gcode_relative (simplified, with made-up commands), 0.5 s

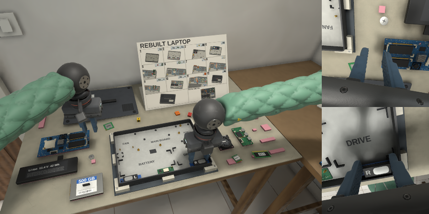R 649 17 38, 0 0 -100, -1 -100 0, 46. L 813 365 107, 0 0 -100, 16 99 0, 25. Camera 286 254 635, 72 -20 -66, -26 -97 1

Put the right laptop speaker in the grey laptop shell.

T1 G91 G1 X0.0 Y0.6 Z-7.0 A0.0 B0.0 C0.0 S36.8
